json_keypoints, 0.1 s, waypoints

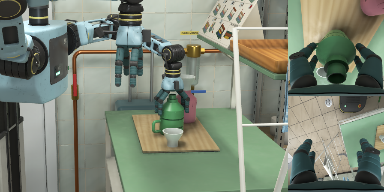R 391 -280 361, 0 0 -100, 0 100 0, 112, tips 19 -66 131, 19 66 131, -19 66 131, -19 -66 131. L 469 303 105, 1 0 -100, 90 44 1, 95, tips 18 55 131, 19 -55 131, -19 -55 131, -19 55 131. Base. Camera 578 -1491 632, -12 96 -26, 99 13 2
{"right": {"points": [391.3, -279.7, 481.3, 391.1, -345.6, 361.3, 391.2, -213.9, 361.3], "thumb": [18.6, -65.8, 131.2], "index": [18.6, 65.7, 131.2], "middle": [-18.6, 65.7, 131.2], "ring": [-18.6, -65.7, 131.2]}, "left": {"points": [468.0, 302.3, 225.3, 520.4, 328.3, 105.9, 417.8, 277.5, 104.7], "thumb": [18.2, 55.4, 130.6], "index": [18.6, -55.3, 131.1], "middle": [-18.6, -55.3, 131.2], "ring": [-18.6, 55.4, 131.1]}, "base": [0.0, 0.0, 0.000]}

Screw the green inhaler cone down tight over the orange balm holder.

{"right": {"points": [391.3, -279.3, 481.4, 391.2, -345.2, 361.4, 391.2, -213.5, 361.4]}, "left": {"points": [468.0, 301.9, 224.9, 516.0, 334.7, 105.4, 421.4, 270.1, 104.5], "thumb": [19.1, 55.8, 130.6], "index": [18.6, -55.7, 131.0], "ring": [-18.6, 55.3, 131.1]}, "base": [0.0, -0.1, 0.000]}
